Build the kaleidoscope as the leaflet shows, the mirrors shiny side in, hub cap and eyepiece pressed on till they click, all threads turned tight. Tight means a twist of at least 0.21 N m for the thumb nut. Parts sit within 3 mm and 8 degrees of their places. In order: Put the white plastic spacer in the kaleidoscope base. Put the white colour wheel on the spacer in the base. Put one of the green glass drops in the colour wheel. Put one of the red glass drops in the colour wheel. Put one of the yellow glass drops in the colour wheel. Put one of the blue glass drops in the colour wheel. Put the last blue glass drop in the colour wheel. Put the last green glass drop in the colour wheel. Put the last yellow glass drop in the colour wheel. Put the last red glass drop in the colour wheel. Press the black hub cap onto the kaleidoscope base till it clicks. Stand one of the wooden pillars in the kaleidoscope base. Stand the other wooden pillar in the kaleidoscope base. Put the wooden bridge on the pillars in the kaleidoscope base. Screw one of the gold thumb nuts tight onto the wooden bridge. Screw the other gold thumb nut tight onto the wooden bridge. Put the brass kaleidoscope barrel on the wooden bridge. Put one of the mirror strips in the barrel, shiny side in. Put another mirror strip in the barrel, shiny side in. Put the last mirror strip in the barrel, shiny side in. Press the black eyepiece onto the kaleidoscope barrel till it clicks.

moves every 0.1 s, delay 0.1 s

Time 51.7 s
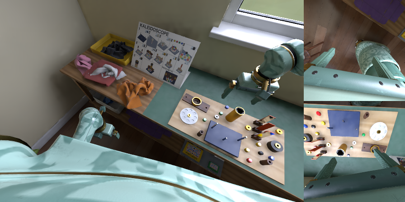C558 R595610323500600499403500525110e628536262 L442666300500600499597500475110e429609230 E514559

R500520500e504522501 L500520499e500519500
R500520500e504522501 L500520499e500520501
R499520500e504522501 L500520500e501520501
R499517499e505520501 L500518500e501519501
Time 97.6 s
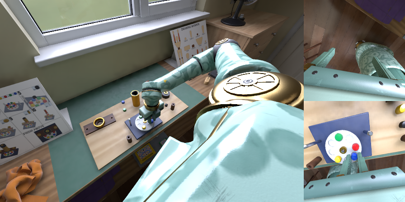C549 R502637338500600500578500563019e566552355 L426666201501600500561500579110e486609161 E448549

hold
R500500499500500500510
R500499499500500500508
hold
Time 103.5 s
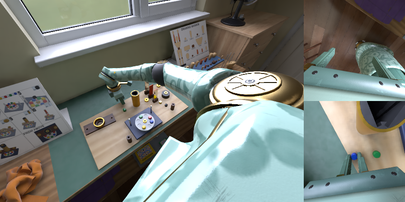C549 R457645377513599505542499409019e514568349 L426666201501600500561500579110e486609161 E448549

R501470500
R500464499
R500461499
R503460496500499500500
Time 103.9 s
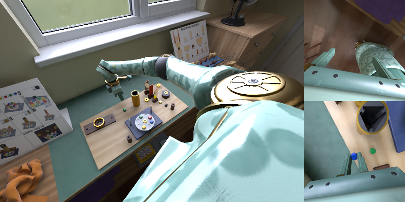C549 R457632377513599506542500409019e518561354 L426666201501600500561500579110e486609161 E448549

R506461492
R513466483500497499500
R520473473499496499500
R525486465499495500500
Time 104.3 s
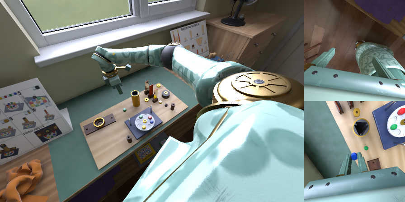C549 R459618374512599507544501410019e523555357 L426666201501600500561500579110e486609161 E448549

R528498461499494500500
R530511459499494499500
R529522459499494499500
R529531459499494500500
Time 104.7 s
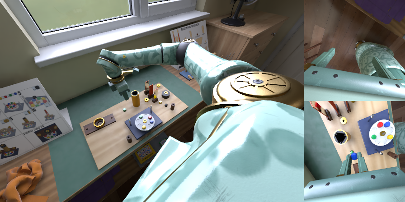C549 R472617356512599508553500415019e538556358 L426666201501600500561500579110e486609161 E448549

R527535462500494500500
R522533469500495500500
R516527477499496500500
R510517486
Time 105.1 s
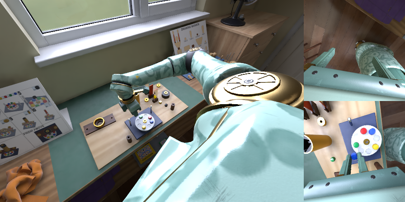C549 R482631341511599509559500419019e544563356 L426666201501600500561500579110e486609161 E448549

R504508494
R501503499
hold
hold
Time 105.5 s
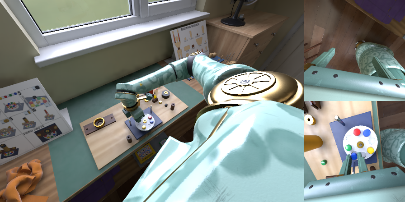C549 R484635339511599508560500420019e545564356 L426666201501600500561500579110e486609161 E448549

hold
R500500500
R501503500
R501505500
R500505500
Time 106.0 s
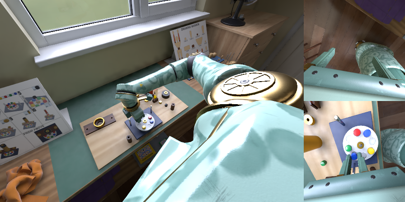C549 R484636339511599508560500420019e545564356 L426666201501600500561500579110e486609161 E448549

R500504500
R500504499
R500503499
hold
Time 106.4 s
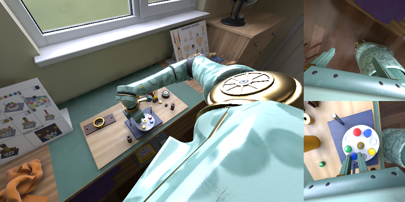C549 R484638339511599508560500420019e545565355 L426666201501600500561500579110e486609161 E448549

R500500500500500500510
R500500500500500500508
hold
hold
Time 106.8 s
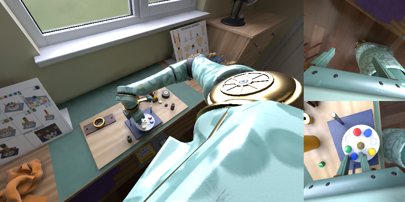C549 R484638339511599508560500420027e545565355 L426666201501600500561500579110e486609161 E448549

hold
hold
R500495500
R500490501
R497484503
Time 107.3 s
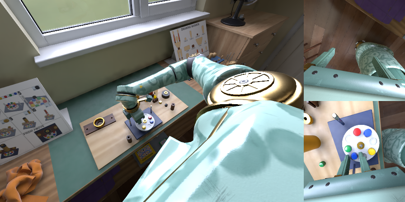C549 R484636339511599508560500420027e545564356 L426666201501600500561500579110e486609161 E448549

R492482508499499501509
R483487517498498503500
R474495527497498504506
R468503533497497504500
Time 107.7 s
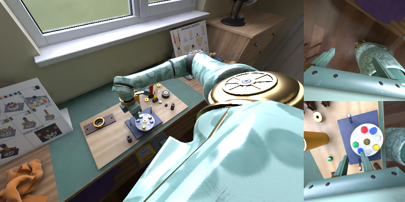C549 R477631346507600506562500421040e543562357 L426666201501600500561500579110e486609161 E448549

R465509535497497505500
R467516533497497505500
R473521528497498504500
R483517518499498503500
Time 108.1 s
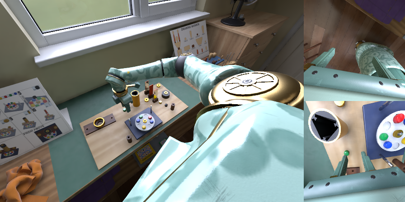C549 R464637360502600500565499424040e533566355 L426666201501600500561500579110e486609161 E448549

R491510509500499502500
R497505503
hold
hold
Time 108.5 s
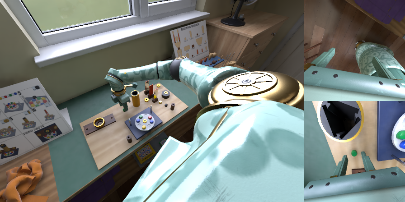C549 R461640362500600500566500425040e531567354 L426666201501600500561500579110e486609161 E448549

hold
R500502500500500500496
R500505499500500500494
R500509499
R500511500
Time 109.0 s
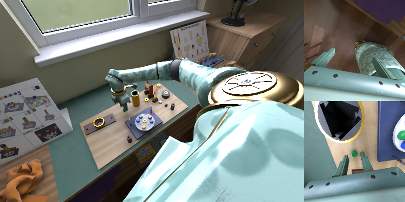C549 R461642362500600500566500425034e531569353 L426666201501600500561500579110e486609161 E448549

R500509500
R500506499
hold
R501501500
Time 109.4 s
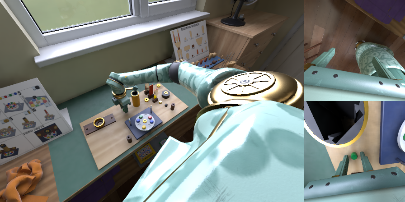C549 R461645362500600500566500425034e530570353 L426666201501600500561500579110e486609161 E448549

R501500500500500500480
hold
hold
hold
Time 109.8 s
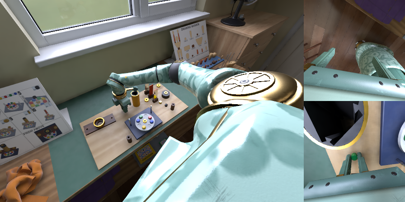C549 R462646362500600500566500425019e530570353 L426666201501600500561500579110e486609161 E448549

R500499500500500500492
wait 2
R501496499500500500504
R504490497
R512478491
R520468483
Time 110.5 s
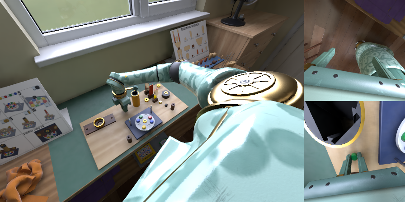C549 R463643361500600500566500425019e534568354 L426666201501600500561500579110e486609161 E448549

R530464475500500500500
R538466470
R542476466
R543489465e536486500
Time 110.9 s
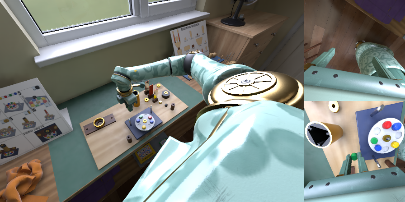C549 R474630352499600501566501425019e545562357 L426666201501600500561500579110e486609161 E448549

R543499465
R541504467
R534513472
R526519478
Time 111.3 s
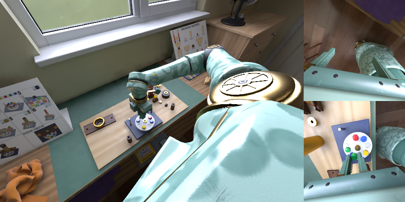C549 R493628336500600501566501424019e562557355 L426666201501600500561500579110e486609161 E448549

R515517487
R507511494
R503505498
hold
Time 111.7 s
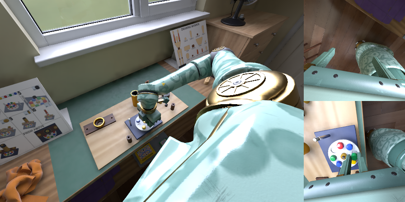C549 R499635332500600500566500425019e565559354 L426666201501600500561500579110e486609161 E448549

hold
hold
R500501500
R500502500
R500503500
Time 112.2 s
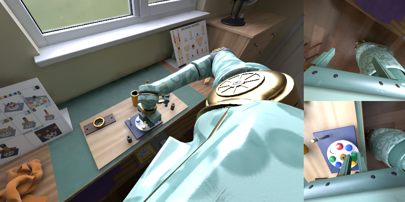C549 R499635332500600500566500424019e565559354 L426666201501600500561500579110e486609161 E448549

R500504500
R500504499
R500504499
R500504500
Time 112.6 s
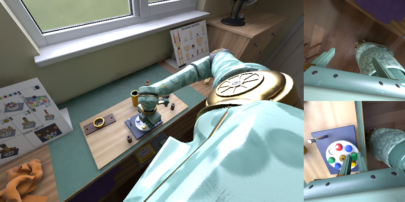C549 R499637331500600500566500424019e564560354 L426666201501600500561500579110e486609161 E448549

R500504500
R499503500
hold
R500500500500500500510
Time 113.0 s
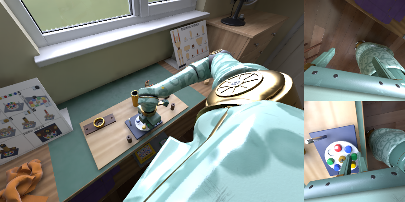C549 R499638331500600500566500424019e564561353 L426666201501600500561500579110e486609161 E448549

R501499500500500500508
hold
hold
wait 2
R500495500
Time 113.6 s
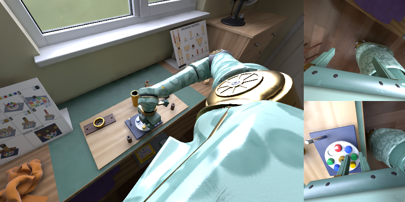C549 R499638332500600500566500424027e564560353 L426666201501600500561500579110e486609161 E448549

R500489501500499500500
R502477505501495500500
R505466512501490499508
R510461524502480498500
